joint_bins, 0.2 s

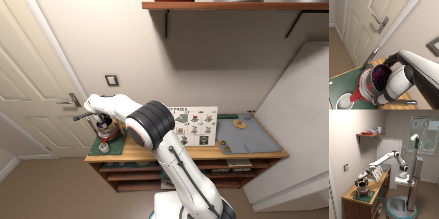R joints -45 35 79 -32 38 24, 613 524 167, 1 -1 -100, 89 45 1, 122, tips 22 -5 177, 34 138 178, 9 139 178, -14 57 90, -31 56 81. Torso joints 519. Base. Camera 26 151 774, 75 -7 -65, -9 -100 0

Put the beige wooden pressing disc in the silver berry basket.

128 125 127 130 133 123 227 128 129 128 128 128 128 128 127 128 128 128 129 128 128 130 128 128 128 128
